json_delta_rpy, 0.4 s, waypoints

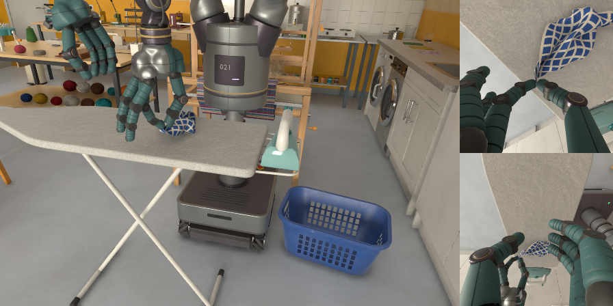R 682 -364 1087, 1 26 -97, -100 1 -1, 60, tips 0 -45 232, 37 42 235, 0 43 235, -37 43 235. L 800 -59 977, -2 0 -100, -77 64 2, 0, tips 0 16 233, 37 -124 232, 0 -11 236, -37 -124 232. Camera 1642 345 1340, -87 -19 -46, -23 97 3

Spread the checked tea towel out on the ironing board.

{"right": {"position": {"x": 0.1, "y": -0.1, "z": 0.2}, "rotation": {"roll": 0.1, "pitch": 0.1, "yaw": 0.0}, "thumb": {"thumb_x": 0.0, "thumb_y": -0.4, "thumb_z": 0.1}, "index": {"index_x": 0.0, "index_y": 0.1, "index_z": -0.1}, "middle": {"middle_x": 0.0, "middle_y": 0.1, "middle_z": -0.1}, "ring": {"ring_x": 0.0, "ring_y": -0.4, "ring_z": -0.1}}, "left": {"position": {"x": 19.4, "y": 0.2, "z": -13.5}, "rotation": {"roll": -0.1, "pitch": -0.9, "yaw": 0.1}, "thumb": {"thumb_x": 0.0, "thumb_y": -27.2, "thumb_z": -13.4}, "middle": {"middle_x": 0.0, "middle_y": 41.8, "middle_z": -23.6}, "ring": {"ring_x": 0.0, "ring_y": -0.8, "ring_z": 0.1}}}
